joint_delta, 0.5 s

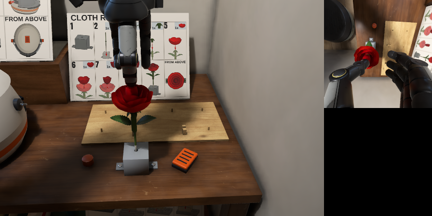R joints -40 38 -56 101 -142 -59 134, 724 5 257, 4 1 -100, 96 28 4, 47, tips 0 -36 175, 30 34 178, 0 34 178, -30 35 178. Torso joints 513. Base. Camera 257 -170 482, 81 19 -55, 23 -97 1

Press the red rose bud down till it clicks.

R495491495503501501499501t500499500i500500500m500500500r500499500 B500500500
